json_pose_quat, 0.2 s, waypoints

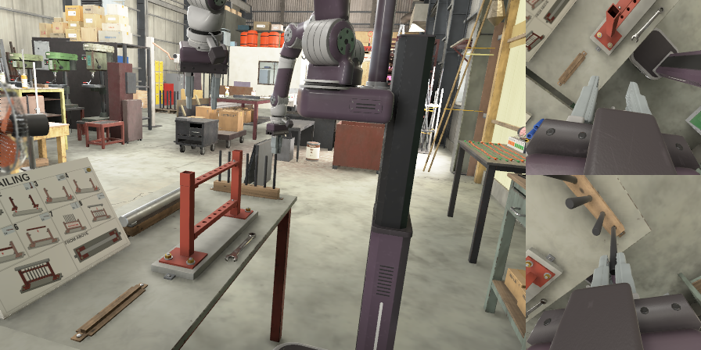R 347 -453 223, 0 -2 -100, -49 -87 2, 11. L 296 401 472, 18 -30 -94, -85 -52 0, 42. Base. Camera -86 1177 527, 28 -93 -24, -95 -30 5
{"right": {"position": [0.347, -0.453, 0.223], "rotation": [0.010, 0.967, -0.253, 0.005], "gripper": 0.011}, "left": {"position": [0.296, 0.401, 0.472], "rotation": [0.088, 0.859, -0.480, 0.153], "gripper": 0.042}, "base": [0.000, 0.000, 0.000]}

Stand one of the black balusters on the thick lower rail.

{"right": {"position": [0.348, -0.416, 0.260], "rotation": [0.003, 0.973, -0.232, 0.002], "gripper": 0.000}, "left": {"position": [0.296, 0.403, 0.473]}}
